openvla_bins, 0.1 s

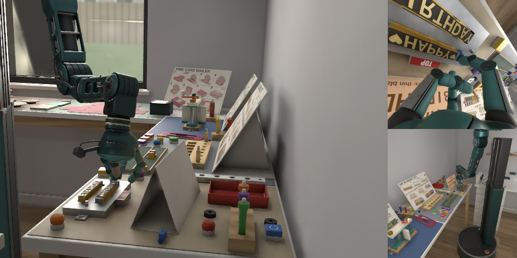R -185 132 979, -3 81 59, 12 -58 81, 35, tips 0 30 107, 21 12 151, -20 12 153. Base. Camera 372, 4 -98 -20

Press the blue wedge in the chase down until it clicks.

128 129 129 128 128 128 59 128 128 128 127 127 129 128 128 128 128 128 128
